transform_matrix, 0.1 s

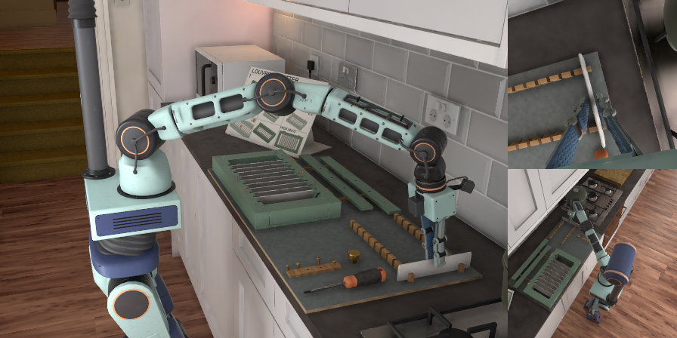R 629 -413 63, 21 0 -98, -1 -100 0, 19. Base. Camera -135 -1335 712, 30 88 -36, 95 -32 1
matrix: 0.979 -0.005 0.206 0.629 -0.006 -1.000 0.001 -0.413 0.206 -0.002 -0.979 0.063; gripper: 0.019
base: 0.000 0.000 0.000

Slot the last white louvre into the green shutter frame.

matrix: 0.978 -0.005 0.207 0.631 -0.005 -1.000 0.001 -0.413 0.207 -0.002 -0.978 0.060; gripper: 0.000
